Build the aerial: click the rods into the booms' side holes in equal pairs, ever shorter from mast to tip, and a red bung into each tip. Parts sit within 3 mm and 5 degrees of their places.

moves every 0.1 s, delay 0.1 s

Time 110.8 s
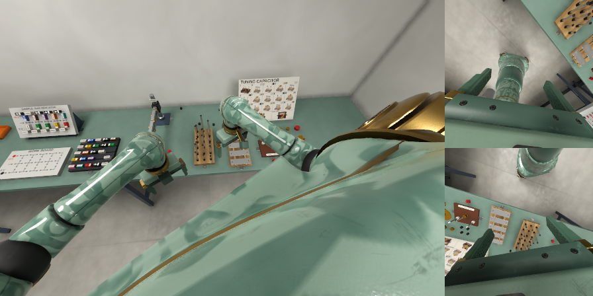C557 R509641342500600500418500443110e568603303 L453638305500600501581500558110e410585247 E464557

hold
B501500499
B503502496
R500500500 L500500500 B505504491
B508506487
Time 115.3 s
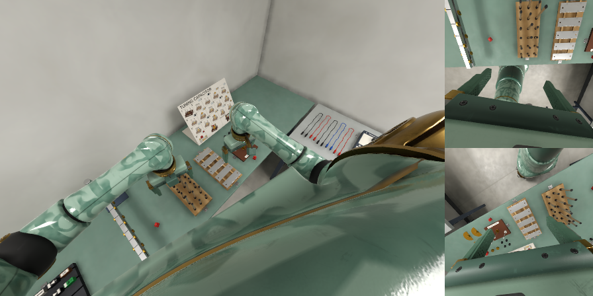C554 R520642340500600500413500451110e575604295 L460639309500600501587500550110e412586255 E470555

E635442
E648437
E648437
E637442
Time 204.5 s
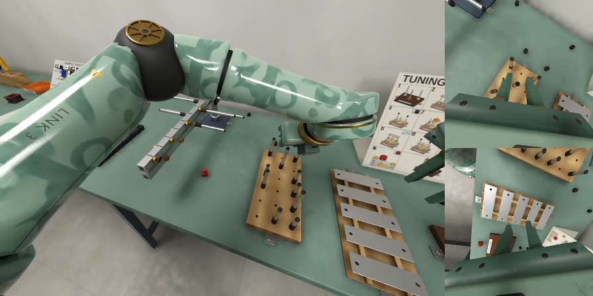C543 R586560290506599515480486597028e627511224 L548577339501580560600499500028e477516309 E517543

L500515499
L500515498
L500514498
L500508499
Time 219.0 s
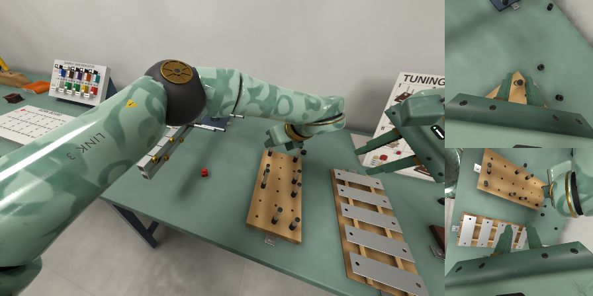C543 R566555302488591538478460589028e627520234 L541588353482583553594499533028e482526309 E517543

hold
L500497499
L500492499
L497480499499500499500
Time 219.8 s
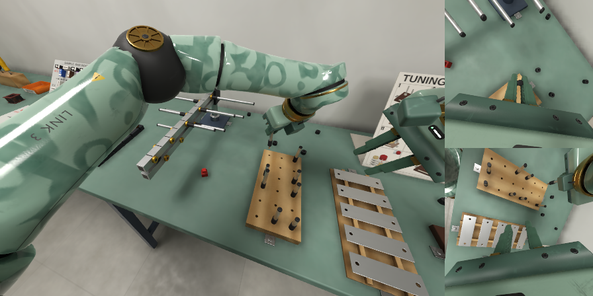C543 R566555302488592538478460589028e626520235 L538575352486586549594496534009e475517310 E517543

R471514515495496490500 L457470496488496485500
R465518519493495485500 L455475496488496484500
R465519519494495483500 L454479496489496484500
R467518517496495482500 L453482496489495484500e431512503
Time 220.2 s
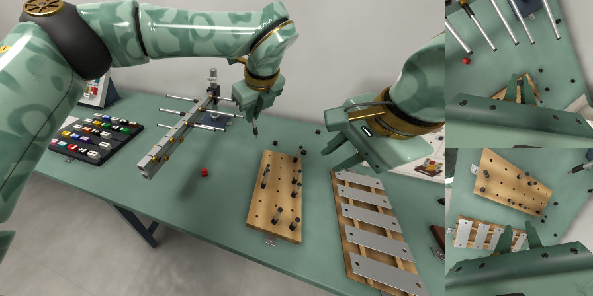C543 R554562309501595531467471590028e617515250 L519561350507594533588479542009e448511316 E517543

R470518516498495482500 L453485497489495484500
R472518515498496481500 L452488498489495483500
R475519514499497481500 L453491499489496483500
R478519512500497481500 L454494499490496483500
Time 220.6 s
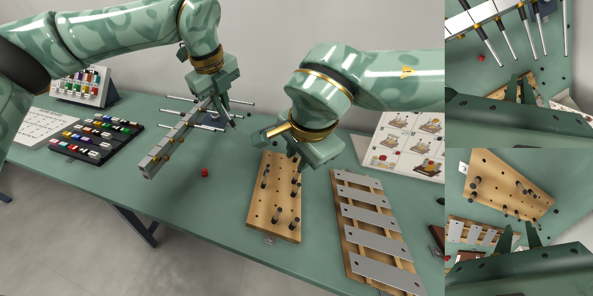C543 R542571316525593527456486589028e595509268 L499555350528594520579466552009e420517316 E517543

R481520510501497482500 L455496499490495483500
R483523506501498484500 L457498500490495483500
R486529502501499488500 L458499502491496483500
R490529499501499493500 L459501502491496483500
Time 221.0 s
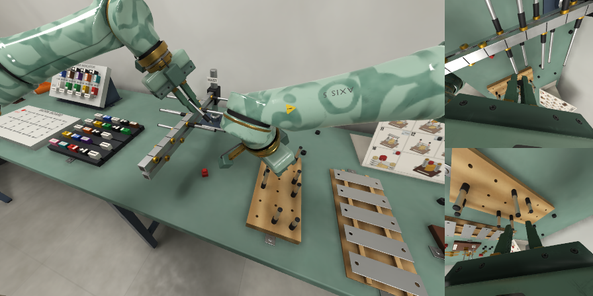C543 R535579320545585528451497587028e573508278 L482554350547588511567457561009e398527308 E517543

R494521498 L460503502491496483500
R497512498 L461506503491496483500
R499505498500500500500 L462509504492496483500
L464512504492496483500
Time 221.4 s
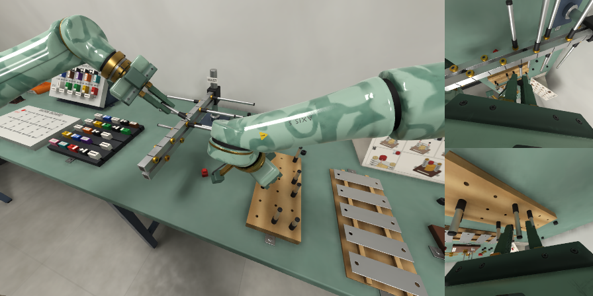C543 R532589320550581529451499587028e566514281 L463556352570572503549450571009e383535297 E517543

L467516504492497483500
L471522504492497484500
L477529504494497487500
L486528503496498491500
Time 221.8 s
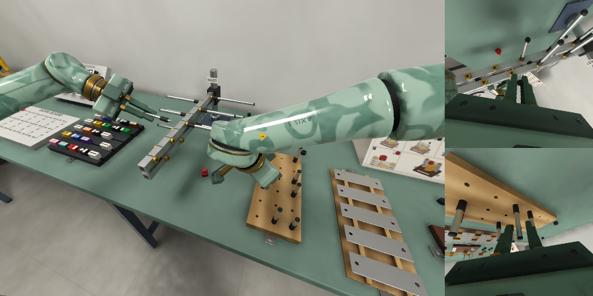C543 R532589320550581529451500587028e566514281 L450564354585553499533449579009e376541288 E517543

L495519501
L500510499
hold
hold
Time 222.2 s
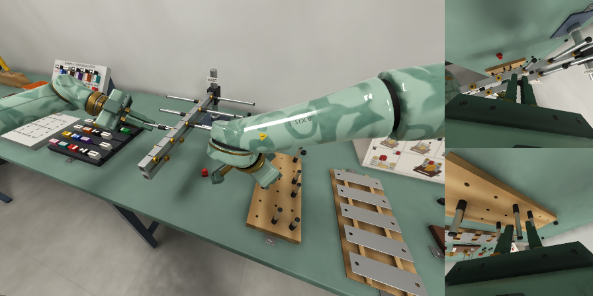C543 R532589320550581529451500587028e566514281 L447571354588548499529449581009e375543287 E517543

hold
L503499499
L506499498
L508500496
L510500495
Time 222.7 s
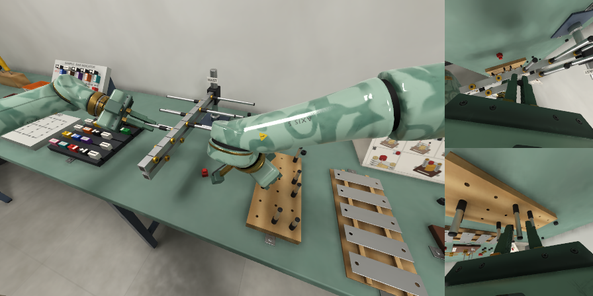C543 R532589320550581529451500587028e566514281 L448571354588548499530449581009e375543287 E517543

L512499495
L514499495
L513499495
L514499494
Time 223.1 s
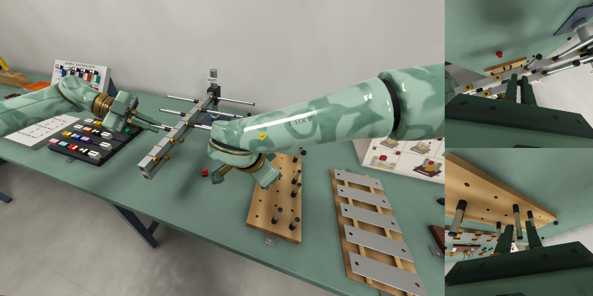C543 R532589320550581529451500587028e566514281 L453572353587549499529449581009e375543287 E517543

L514499494
L512499494
L505499497
L498499500
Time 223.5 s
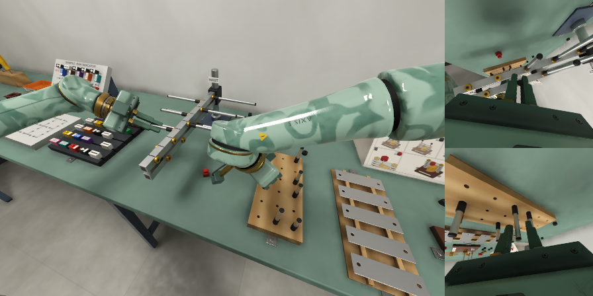C543 R532589320551581529451500587028e566514281 L454571352587549500529449581009e376543286 E517543

L497499500
hold
hold
hold
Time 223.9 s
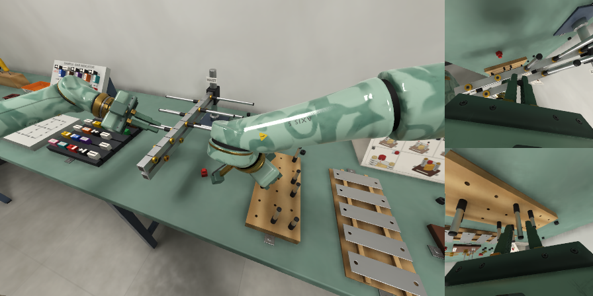C543 R532589320550581529451500587028e566514281 L452572352587549499530449581009e375543287 E517543

R499500500 L499499500
R497499500500500500472 L499499500500500499519
R498499500
hold
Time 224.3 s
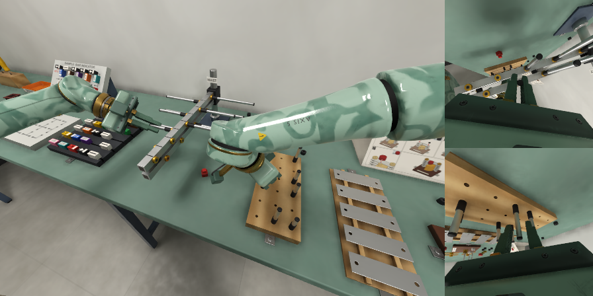C543 R531589320550581529451500587028e565514281 L452572352587548499530449581009e375543287 E517543

hold
R499498500 L500498498
R499488500 L501490493501501501500
R500477500500500502500 L502480487503502503500
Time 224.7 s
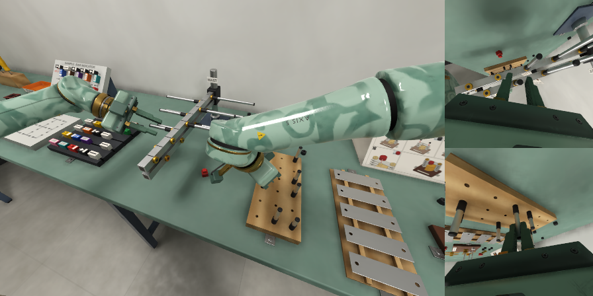C543 R531589320551581529451500587009e565514281 L452571352588548499529449581028e375543287 E517543

R501476503501503508500 L504478486507504507500
R502482506501505513500 L507481488511506511500
R497490510501506517500 L512486492513507513500
R490496511501507518500 L515488496513508512500
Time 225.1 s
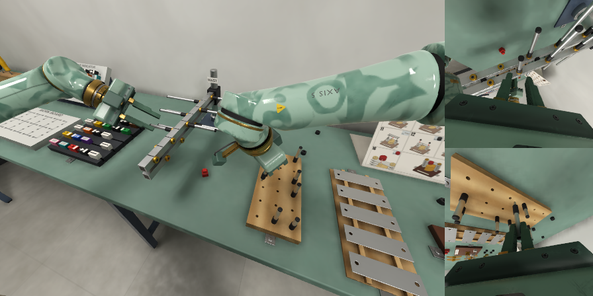C543 R531580322541587527455493589009e571510279 L454563347581558500541444572028e374541285 E517543

R483498511501507519500 L518490498513508512500e509492514
R481499510501507519500 L521492501514508512500
R481499508502506519500 L523493503514509512500
R480499507502506519500 L525496505513509512500
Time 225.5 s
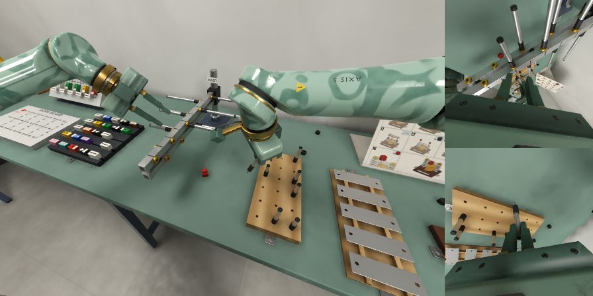C543 R524579327518595525468481593009e577516279 L462559347570571504559440554028e377538291 E517543

R480499506502506519500 L526497507513509512500
R480499506501506519500 L527498509513510511500
R480499506501506519500 L528498511513510511500
R480500506502506519500e510528501 L529499511513509510500
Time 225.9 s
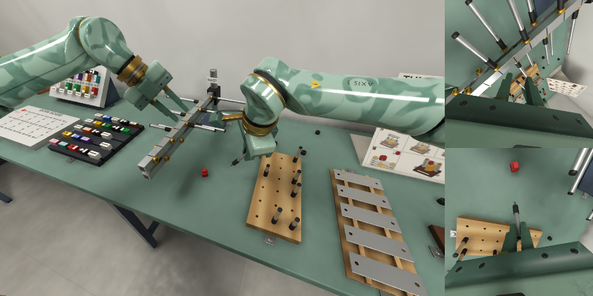C543 R516579330494596527483473595009e582525280 L474558350558581509575443533028e386535301 E517543

R480500506502505519500 L527499511511508507500
R480499505502505519500 L523499509507506505500
R480499505502505519500 L513499505504503503500
R481500505502505519500
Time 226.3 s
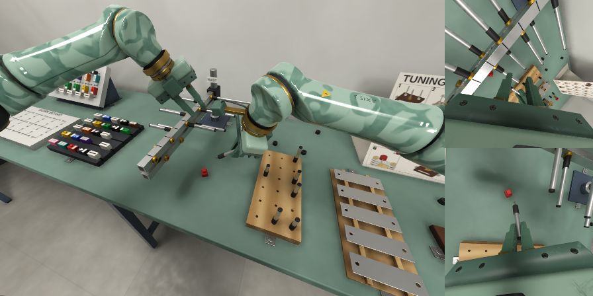C543 R508578332473591530498468595009e586536280 L483558354551585515583447518028e397531309 E517543

R481500505501505519500
R481500505501505520500
R482500505502505520500 L500500500
R482500505502505520500
